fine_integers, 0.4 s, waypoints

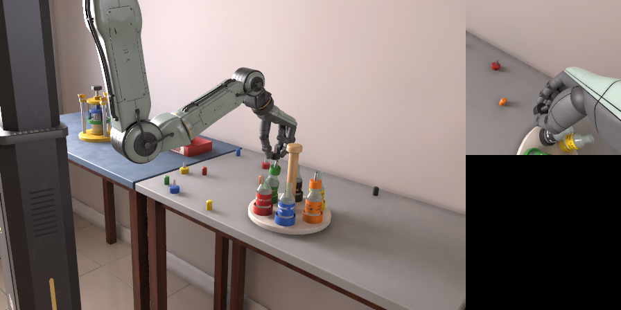R 579 26 140, 3 1 -100, 100 0 3, 21, tips 20 36 148, 31 75 150, 8 76 150, -13 52 68. Base. Camera -277 -937 561, 56 77 -32, 82 -58 4
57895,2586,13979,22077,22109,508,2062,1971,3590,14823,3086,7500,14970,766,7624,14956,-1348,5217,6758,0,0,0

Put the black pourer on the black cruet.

58017,-5789,16091,23248,20830,357,584,2362,6950,13516,2844,5886,14449,705,5939,14234,-1347,5226,6761,-6,0,4
